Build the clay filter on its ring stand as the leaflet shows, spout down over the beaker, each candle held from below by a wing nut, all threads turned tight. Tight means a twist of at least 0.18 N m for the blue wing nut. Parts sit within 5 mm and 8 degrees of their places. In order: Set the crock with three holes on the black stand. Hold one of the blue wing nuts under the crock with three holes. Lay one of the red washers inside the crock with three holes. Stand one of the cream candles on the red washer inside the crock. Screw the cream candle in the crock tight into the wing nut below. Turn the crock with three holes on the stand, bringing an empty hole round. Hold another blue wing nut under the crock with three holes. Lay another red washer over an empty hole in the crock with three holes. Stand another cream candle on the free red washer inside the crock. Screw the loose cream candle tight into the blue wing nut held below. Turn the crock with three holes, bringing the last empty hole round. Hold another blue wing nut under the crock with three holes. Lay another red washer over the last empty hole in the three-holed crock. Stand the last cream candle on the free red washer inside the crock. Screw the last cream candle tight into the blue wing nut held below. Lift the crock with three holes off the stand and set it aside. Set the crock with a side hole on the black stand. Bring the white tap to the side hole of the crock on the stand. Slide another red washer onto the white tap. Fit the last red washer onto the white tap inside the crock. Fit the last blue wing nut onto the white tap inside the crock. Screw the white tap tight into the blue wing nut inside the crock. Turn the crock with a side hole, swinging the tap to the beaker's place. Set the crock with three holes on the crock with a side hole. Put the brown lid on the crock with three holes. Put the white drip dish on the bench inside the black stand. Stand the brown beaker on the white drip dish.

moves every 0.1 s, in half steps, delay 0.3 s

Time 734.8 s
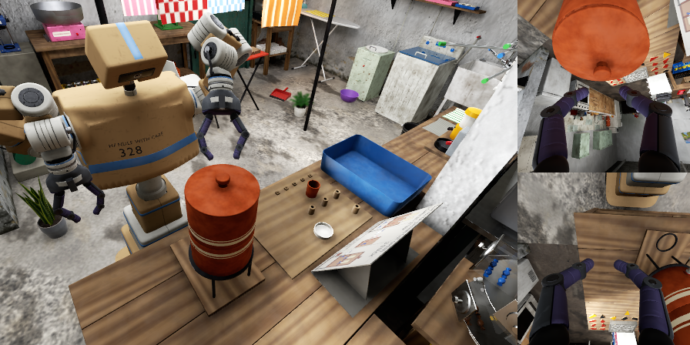C540 R401650371508599490578500562030t500477646i500523646e341576374 L492599386510576436599501516057t500537646i500464647e491568483

L586514576497492509500
L587524571497490509500
L586534567499490507500
L581550557499488507500
L577564545499488507500e547546546
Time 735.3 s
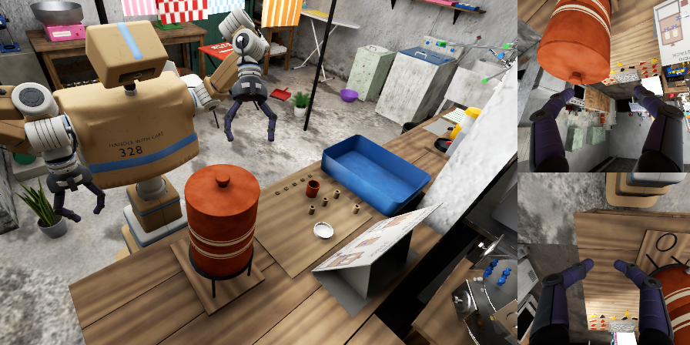C540 R401650372508599490578500562030t500477646i500523646e341576374 L511600405509574434597508522091t500554646i500446647e508573502

L570578532499486507500
L561586521500486506500
L558594515500484506500
L557594514501482504500
L557594514501482504500
